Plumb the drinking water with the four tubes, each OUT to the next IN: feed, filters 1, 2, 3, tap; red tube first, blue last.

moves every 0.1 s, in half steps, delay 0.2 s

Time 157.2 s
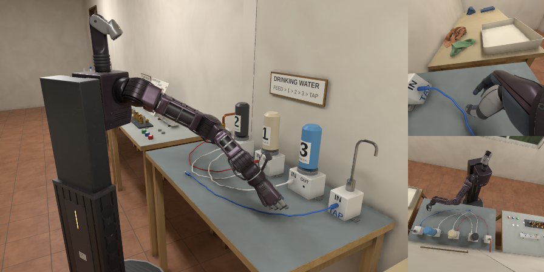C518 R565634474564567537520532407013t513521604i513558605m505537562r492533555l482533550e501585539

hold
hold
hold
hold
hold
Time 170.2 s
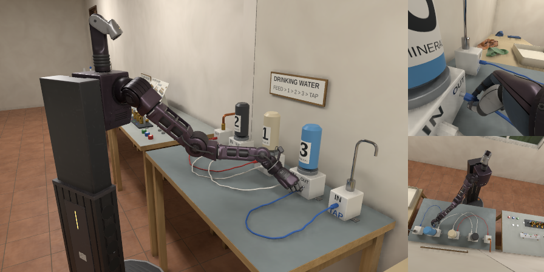C518 R591644519549584523544499410004t513528604i513551605m506538553r491536547l482535543e491600536

R509496513t505524490i505477489
R511496513t505526488i505475487
R509498513t506528487i505474486
R505500508t506527487
hold
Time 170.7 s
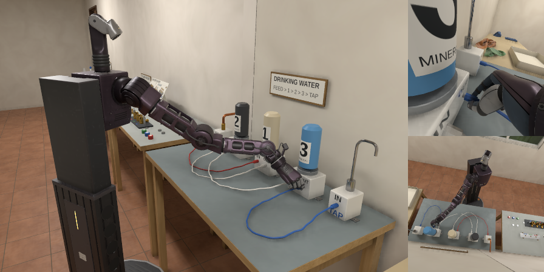C518 R592644519544587520543499410003t512529604i513551605m506538553r491536547l482535543e495595537

hold
R503498508
hold
hold
R500498504t507524490i505475488
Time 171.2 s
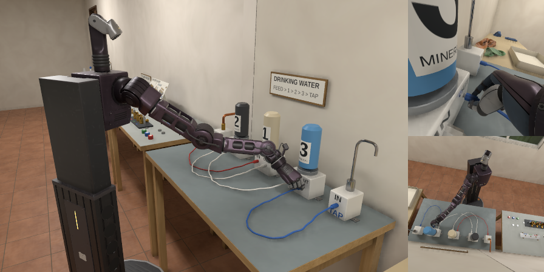C518 R592644519544587520543499410002t512530604i513551605m506538553r491536547l482535543e495594537

R496498502502498496500t503511496i502488496
R488502497507496487500t500499500i500501500
R479506492514496473500t499498500i500503500
R471506487517494465500t499496500i500504500
R467504483517494463500e436562472
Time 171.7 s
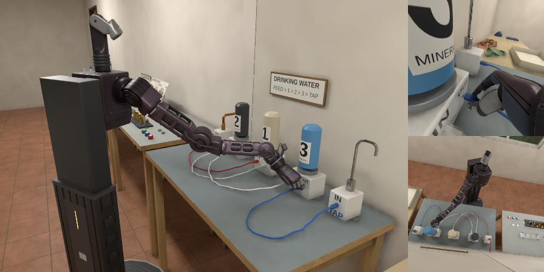C518 R591644519550583525545500410006t513527604i513554605m506538553r491536547l482535543e490601536

R477500488512496475500t500497500i500501500r500500501
Rm500499504l501498502
Rt501498500m500500505r500498505l500498505
Rm500500505r500499503l500499503
R498500502m500500503r500499505l500500502
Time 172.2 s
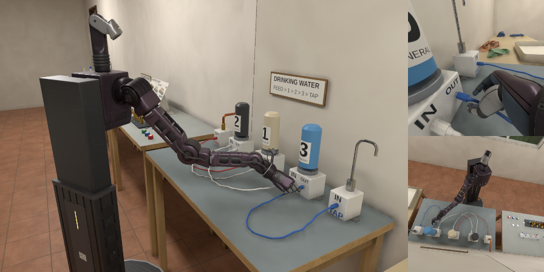C518 R588644517563571533547499412010t512524604i513556605m506537556r492535549l482533545e482609533

Rt500504500i500496500m499499505r500499505l501500504
R500498502
Ri500496500
R502496502t500503500i500496500m500500501l500500501
Rt500503500i500496500
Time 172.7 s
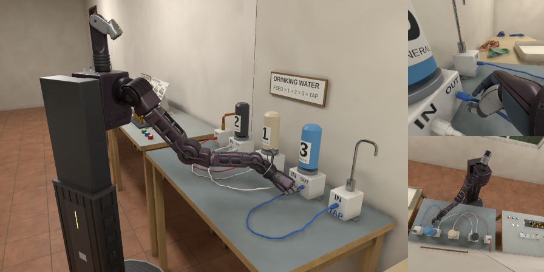C518 R588644517562571532547500412005t513527604i513552605m505536562r492534555l482533550e482609533

Ri500495500
Rt500503500i501495500
R500498502t500503500i501495500
R502496504t500503501i501495500
R503496506t500504500i501494499
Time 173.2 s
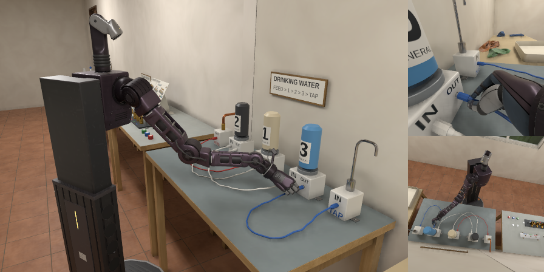C518 R588644517562571532547499412000t513530604i514546606m505536562r492534555l482533550e482609533

R507496511t501505500i501493498
R513496513t501507500i501492498
R515494517t502505499
R516492519t504514495i503483494m500500498r500500498l500500498
R516494519t506522491i505476489m500500497
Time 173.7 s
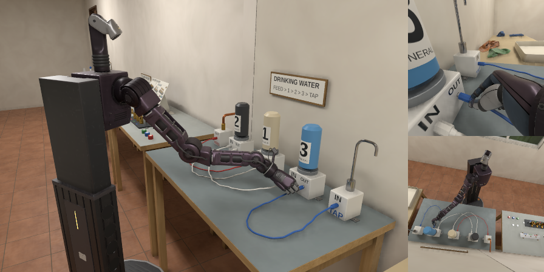C518 R589644518562571532546500411000t509532605i514546606m505536562r492534555l482533550e484608534

R517498515t506524489i505475487r500500497l501500498
R517502515t506523490m500500497l501501498
R515502517r500500498
Ri505474487m500500497r500500498l500500498
Rr500500498l500500498
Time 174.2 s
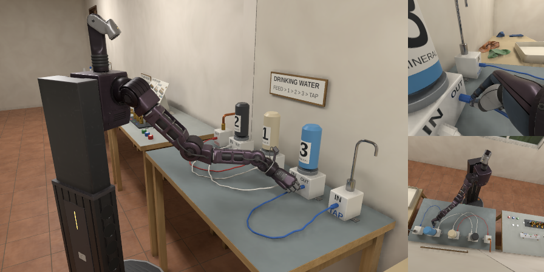C518 R590643518562572532546499411000t509534604i514545606m505537558r492534552l482534547e485606534

Rm500500497r500500498
Rr500500498l500500498
Rm500500498r500500498
Rt506521491i505474488l500500499
R503498508t505509496i503486494m500500501r500500501l500500501
R498498502t504486501i500511501m500500505r500500503l500500503
Rt503469501i499528500m500499506r500501505
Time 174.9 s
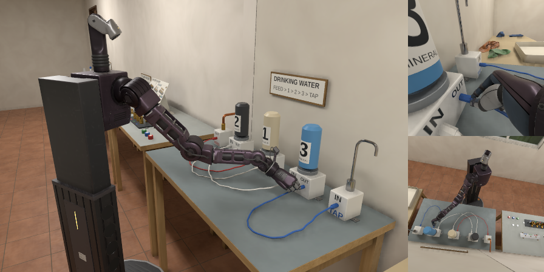C518 R590643519562571532546499411000t509535604i514546606m505537554r492533549l482533544e485606535

R498494504500498498500t502466500i497532498m500500506l500499505
R490480497t500477499i498528496m500500502r500501503
R473462486t500491499i499510498m500501503r500500502l501500502
R450442474i500501500
R431432466i500497501
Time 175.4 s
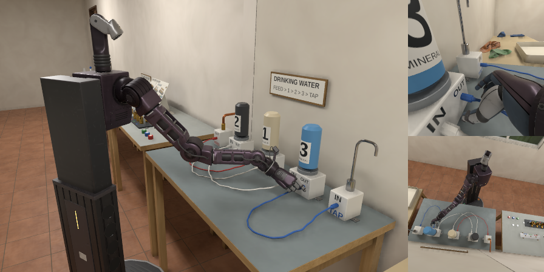C518 R589641519563571532547499412042t513502605i512579604m505536561r492534554l482532550e482609533

R417426459t500501500
R414426455
R416428455
R423434459e457516458
R436446469
